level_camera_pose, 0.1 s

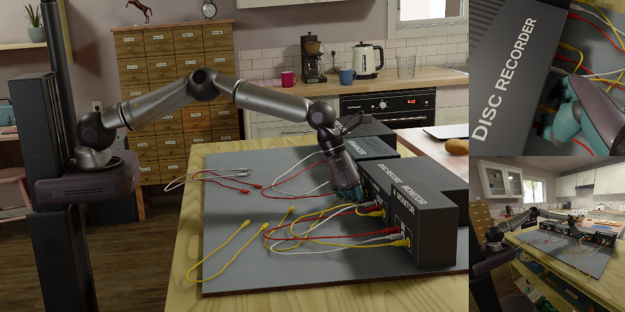R 294 506 1276, 40 84 37, -3 41 -91, 10, tips 16 29 107, 18 63 108, 7 44 67, -10 42 59, -22 40 54. Base. Camera 547, -2 28 96, 100 8 0
R574627569540584537497541409010t500500500i500500500m500500500r500500500l500500500 B500500500

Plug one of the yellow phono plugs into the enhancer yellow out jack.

R573626569540584537497541409008t500502500i499500500m500500506r500497504l501499504
